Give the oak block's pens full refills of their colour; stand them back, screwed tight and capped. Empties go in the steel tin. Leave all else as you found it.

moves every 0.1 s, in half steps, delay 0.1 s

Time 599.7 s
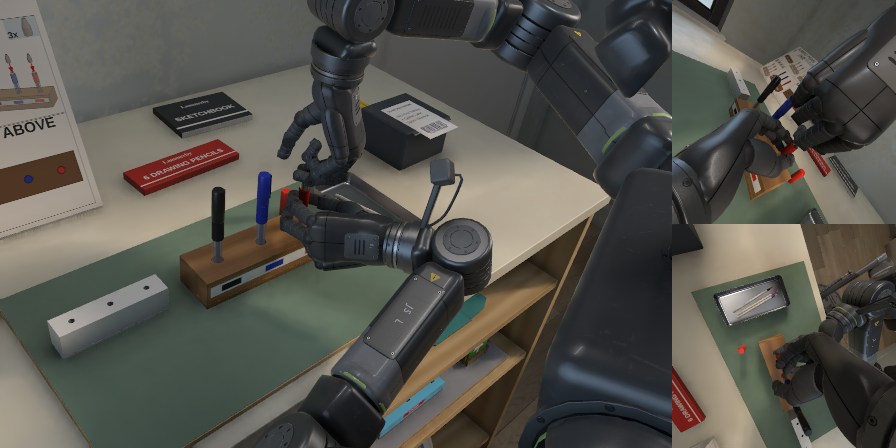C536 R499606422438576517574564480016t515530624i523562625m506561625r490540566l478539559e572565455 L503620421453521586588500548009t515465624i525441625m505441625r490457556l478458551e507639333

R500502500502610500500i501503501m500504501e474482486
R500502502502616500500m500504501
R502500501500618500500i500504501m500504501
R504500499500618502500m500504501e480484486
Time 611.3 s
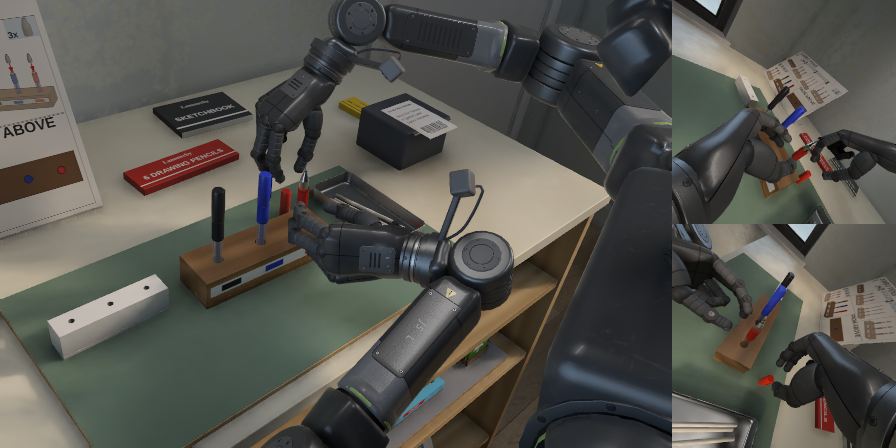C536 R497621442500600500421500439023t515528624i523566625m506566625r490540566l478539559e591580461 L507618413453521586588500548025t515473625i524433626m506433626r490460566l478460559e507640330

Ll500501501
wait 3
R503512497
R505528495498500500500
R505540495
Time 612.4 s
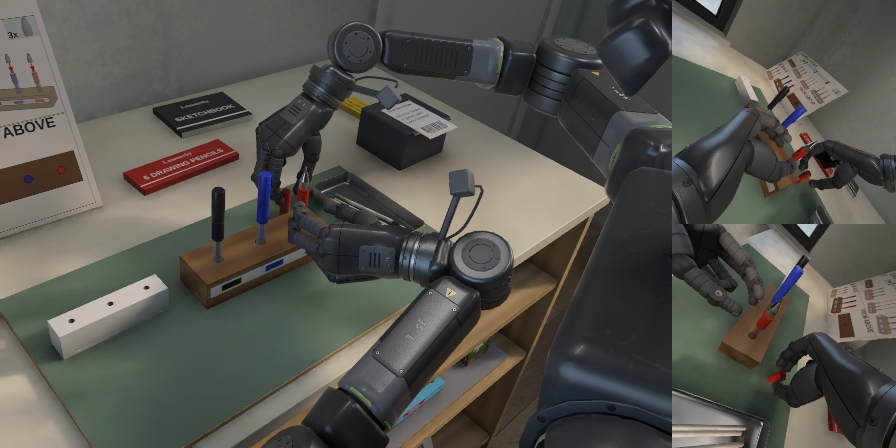C536 R497631441500600499421500439023t515528624i523566625m506566625r490540566l478539559e592584461 L507618413453521586588500548025t515473625i524433626m506433626r490460566l479461560e507640330

hold
hold
hold
Rt500504500i500495500m500496500
hold
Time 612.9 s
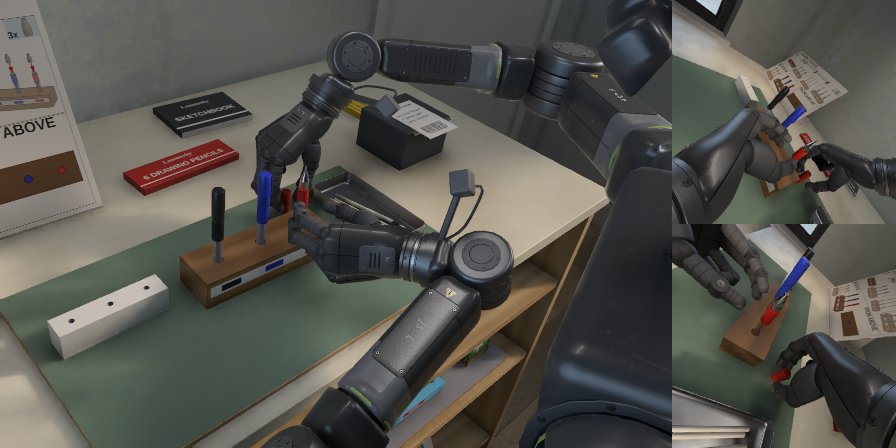C536 R498633441500600500421500439022t515528624i523566625m506566625r490540566l478539559e592585461 L507618413453521586588500548025t515473625i524433626m506433626r490460566l479461560e507640330

Rt500504500i500495500m500495500
Rt500503500i500495500m500495500
Rt500503500i500495500m500495500
Rt500503500i500494500m500495500
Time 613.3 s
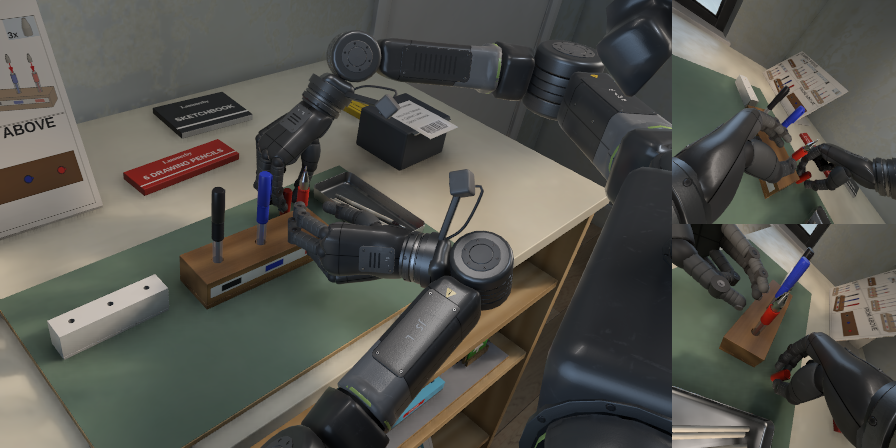C536 R498633441500600499421500439011t515533624i524559626m506559625r490540566l478539559e592585461 L507618413453521586588500548025t515473625i524433626m506433626r490460566l479461560e507640330

Rt500499500i500494500m500499500
Rt499500500i500497500m500499500
Rt500509497i499496498m500496498r500500499
Rt502518495i498495497m500493497r500500497l501500497
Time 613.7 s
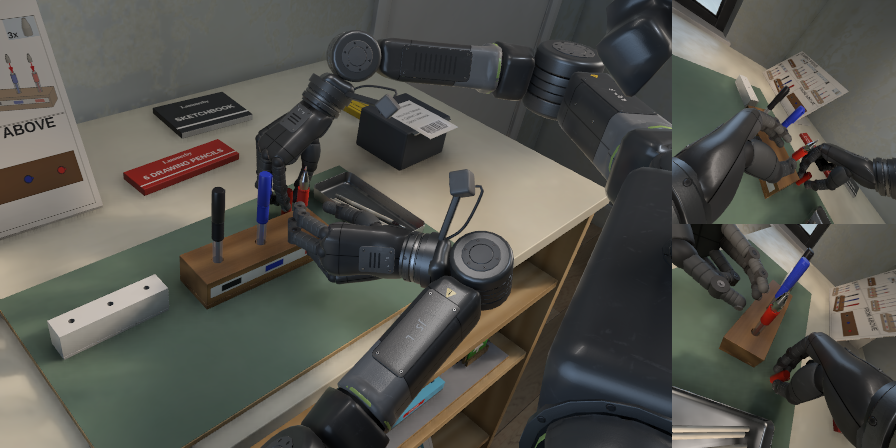C536 R498633441500600499421500439009t515532624i524555626m506558626r490540566l478539559e592585461 L507618413453521586588500548025t515473625i524433626m506433626r490460566l479461560e507640330

R500486498t502515495
R500468498t502515495i499493497m499492496r500500497e498482500
R500442498i499492497r500500497l501501498
R501418498500502500500l501501498
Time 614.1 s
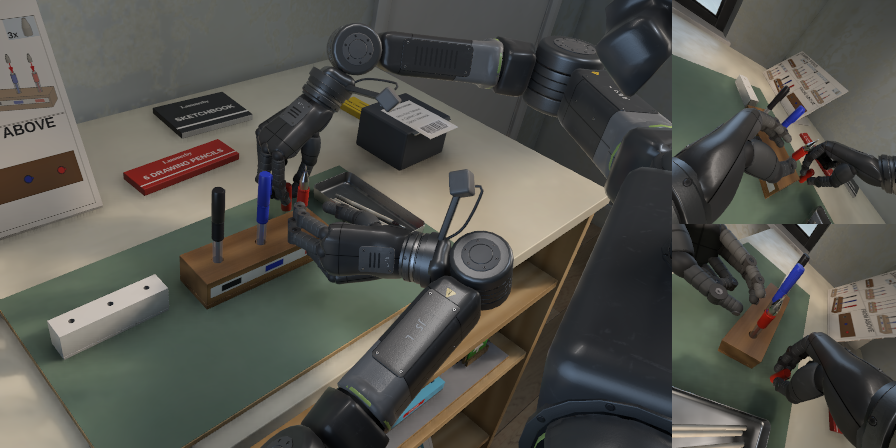C536 R497630441500600500421500439006t516535624i524555625m506557625r490540563l479540556e592584461 L507618413453521586588500548025t515473625i524433626m506433626r490460566l479461560e507640330

R501400498500514500500r500500497l500500498
R500388498500538500500r500500497l500500498
R500386494502560500500e520444497
R503388487502572500500t501514495m500492496r500501497l500501498
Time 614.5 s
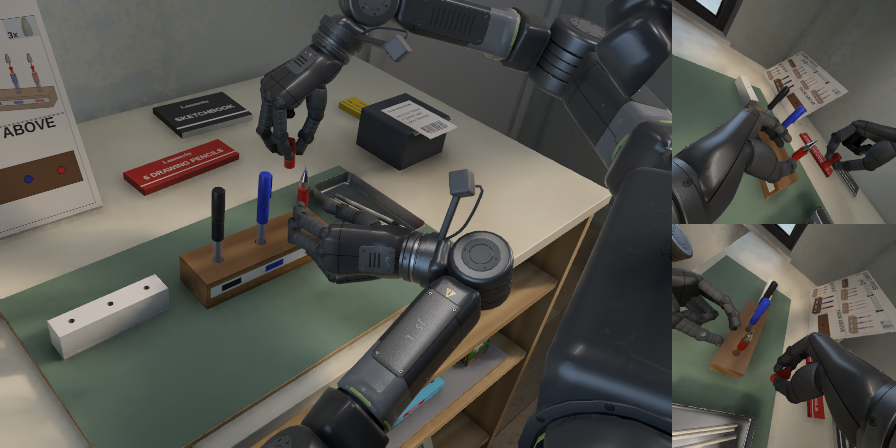C536 R497610442500600499412500453005t516535624i524554625m506557625r490540559l479540554e593577461 L507618413453521586588500548025t515473625i524433626m506433626r490460566l479461560e507640330

R507410469500578500500t501517494i498492497m500491496l500501498
R512452450500582500500t501519493i497491496m500490495
R518484432500584498500m500489495r500501499l500501499
R520496423500586500500e472452486
